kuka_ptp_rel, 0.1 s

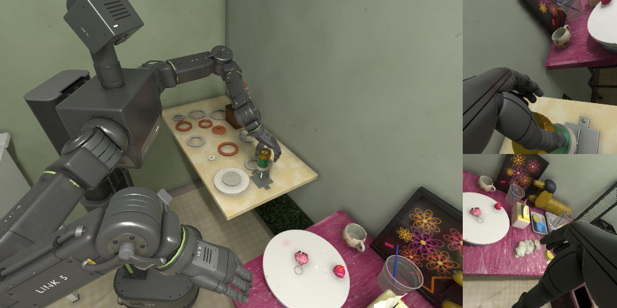R joints -62 76 89 122 87 -81 18, 384 -443 1146, 0 0 -100, 100 0 0, 81, tips 13 -10 103, 18 89 104, 3 90 105, -11 90 102, -24 88 86. L joints 97 41 -115 113 48 -55 79, 527 108 950, 0 0 -100, -98 20 0, 58, tips 17 -5 104, 18 -75 105, 3 -75 106, -11 -75 102, -23 -76 91. Torso joints 754. Base. Camera 411 -611 1574, -3 76 -65, 100 5 2

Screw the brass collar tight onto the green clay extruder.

R: PTP_REL {A1 -0.02, A2 -0.02, A3 -0.04, A4 -0.08, A5 0.01, A6 0.06, A7 -0.09}
L: PTP_REL {A1 -0.07, A2 0.72, A3 0.06, A4 0.31, A5 -0.24, A6 -0.50, A7 0.42}
L: GRIP(59.0)
